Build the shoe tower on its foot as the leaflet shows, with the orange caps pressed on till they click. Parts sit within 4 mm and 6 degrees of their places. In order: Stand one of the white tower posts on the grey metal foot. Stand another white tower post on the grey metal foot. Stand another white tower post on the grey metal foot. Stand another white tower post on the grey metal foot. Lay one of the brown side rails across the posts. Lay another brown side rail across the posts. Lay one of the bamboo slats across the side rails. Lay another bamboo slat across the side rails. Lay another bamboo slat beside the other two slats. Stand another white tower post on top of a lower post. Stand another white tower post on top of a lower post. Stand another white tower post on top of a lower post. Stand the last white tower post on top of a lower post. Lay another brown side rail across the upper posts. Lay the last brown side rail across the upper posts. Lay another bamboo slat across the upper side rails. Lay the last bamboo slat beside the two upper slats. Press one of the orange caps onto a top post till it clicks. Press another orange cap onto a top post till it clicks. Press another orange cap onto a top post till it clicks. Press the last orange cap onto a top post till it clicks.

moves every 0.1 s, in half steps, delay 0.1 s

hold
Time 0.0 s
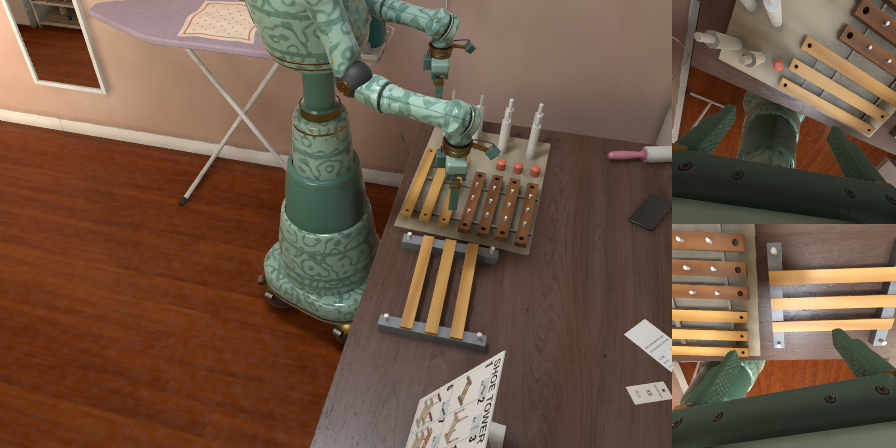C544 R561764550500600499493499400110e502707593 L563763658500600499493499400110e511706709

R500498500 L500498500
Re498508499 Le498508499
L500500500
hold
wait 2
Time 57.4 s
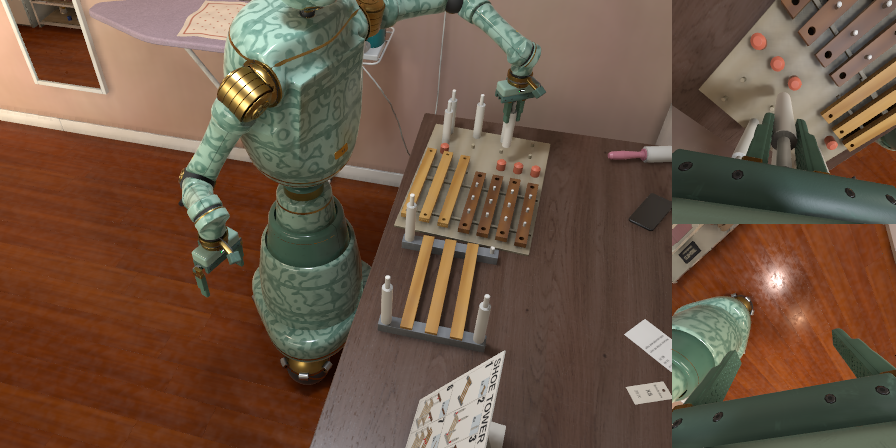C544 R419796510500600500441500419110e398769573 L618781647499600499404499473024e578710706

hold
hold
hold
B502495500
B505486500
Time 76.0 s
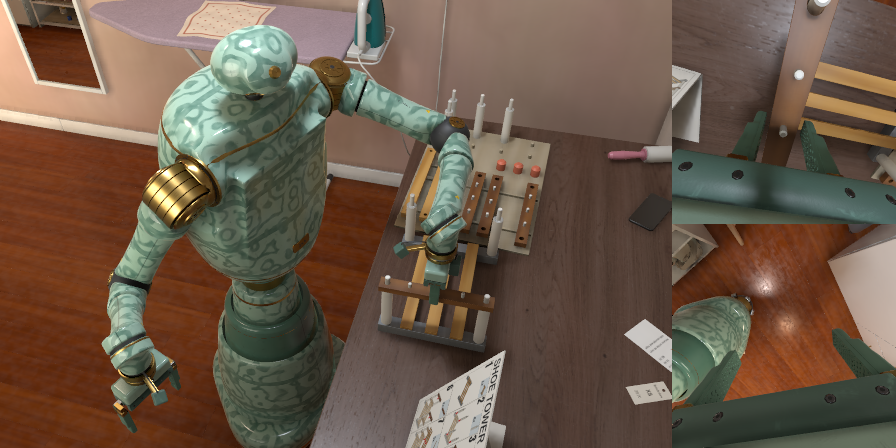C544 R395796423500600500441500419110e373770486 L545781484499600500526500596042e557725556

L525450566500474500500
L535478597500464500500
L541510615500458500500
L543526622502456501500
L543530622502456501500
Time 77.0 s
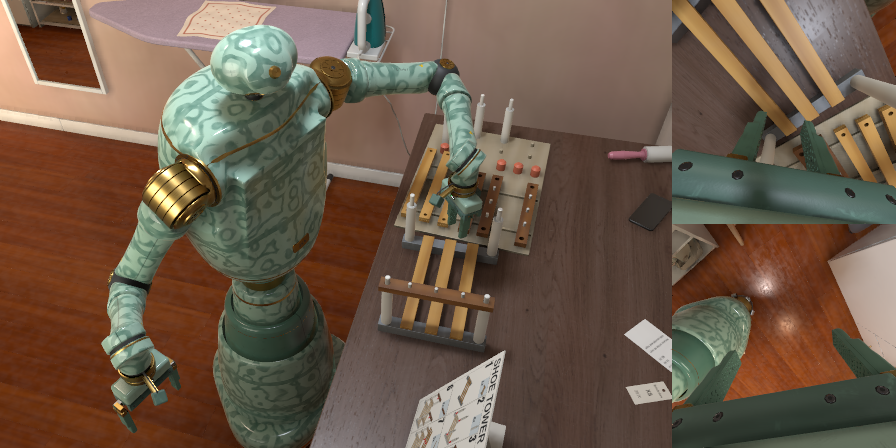C544 R395796423500600500441500419110e373770486 L565784539500600499456501590042e557718608

L542530619502456501500
L542530619501456498500
L542530619501456498500
L542530619500456500500
L542528616500458500500
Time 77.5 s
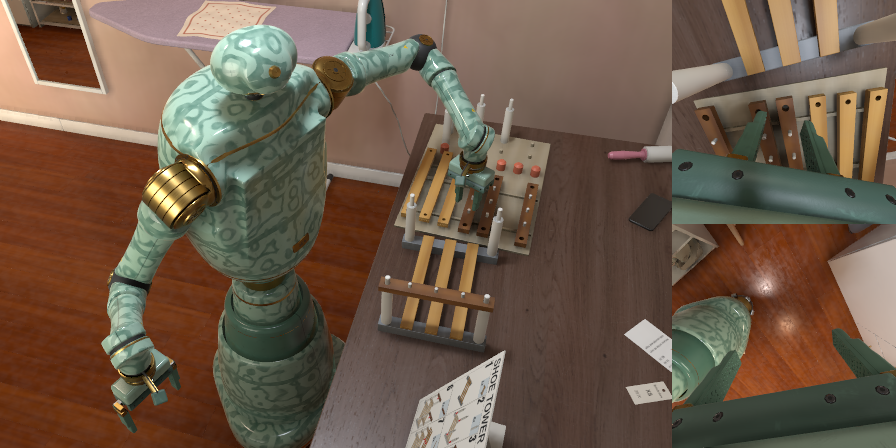C544 R395796423500600500441500419110e373770486 L576792568500600499426500567042e545712630

L539526611500460500500
L535524600500462500500
L527518576500472500500
L518512553501482498500
L509506526501490498500
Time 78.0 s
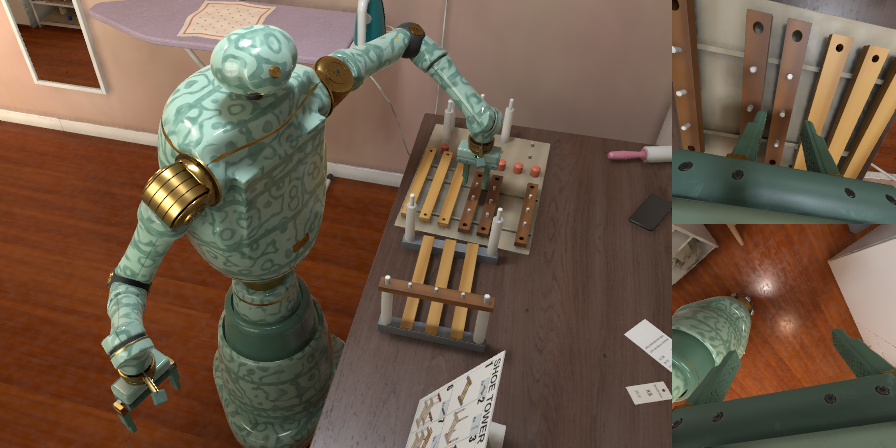C544 R395796423500600500441500419110e373770486 L586799597500600499407500536042e538707638

L503502508
hold
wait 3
L498498499
hold
hold
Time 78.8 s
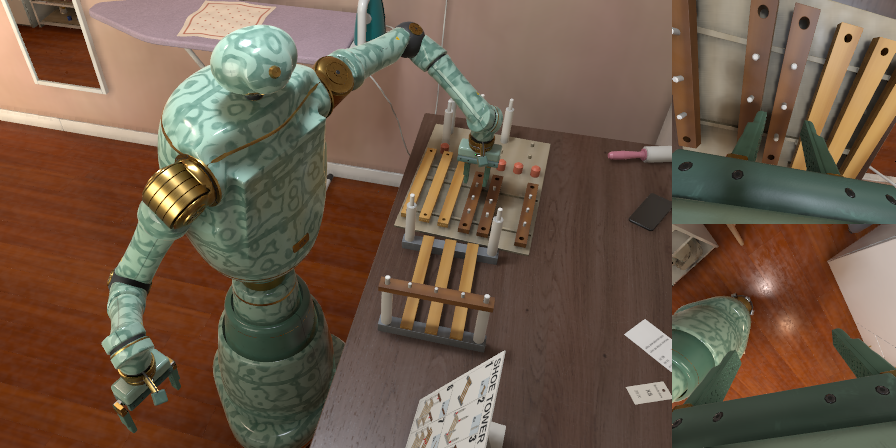C544 R395796423500600500441500419110e373770486 L587800599500600499406500533042e538707638

hold
L498520499
L498538499
L500546500
L502546501500500500500
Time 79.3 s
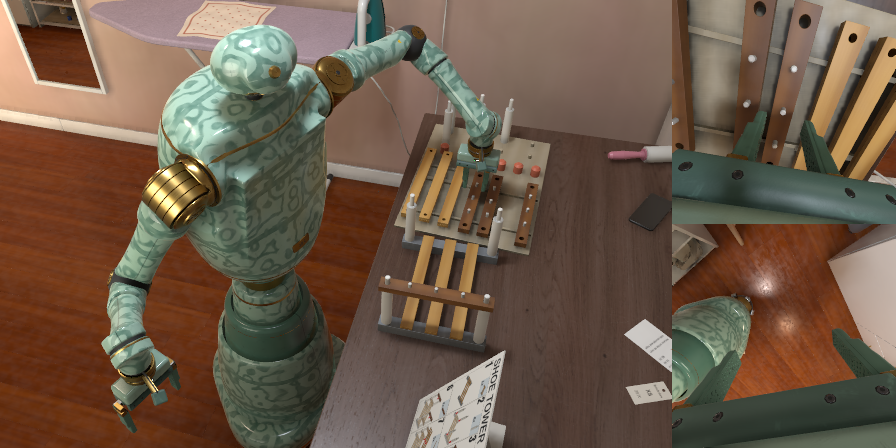C544 R395796423500600500441500419110e373770486 L587805599500600499406500533042e539709637

L498540499
L498532499500500500500
L500528500
L500528500
L500528500
